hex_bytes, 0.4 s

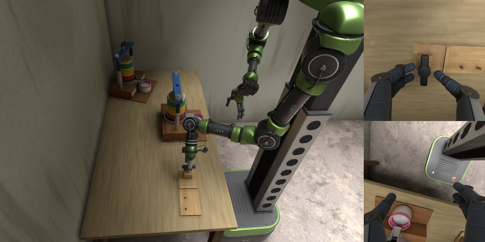R 381 971 1168, 0 100 0, 46 0 -89, 115, tips 0 -67 145, 12 65 147, -12 65 147. L 96 1024 778, 0 100 0, 1 0 -100, 38, tips 0 28 145, 12 -26 147, -12 -27 146. Base. Camera 1135, 4 68 73, 100 -6 0

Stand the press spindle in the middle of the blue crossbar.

80080080080080080015E8008008008008008008008008007FB805828800800800B28800800800800800800800800800800800800
